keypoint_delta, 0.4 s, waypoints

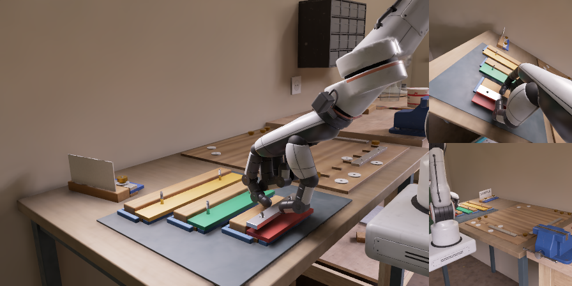R 100 281 610, -10 99 -11, -72 0 70, 7, tips 25 46 155, 26 84 157, 9 64 89, -15 61 80, -31 59 73. Camera 317, -1 24 97, 100 4 0

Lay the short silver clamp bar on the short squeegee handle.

R501504500506501495495501505t500494500i499508500m500499505r500499502l501498503
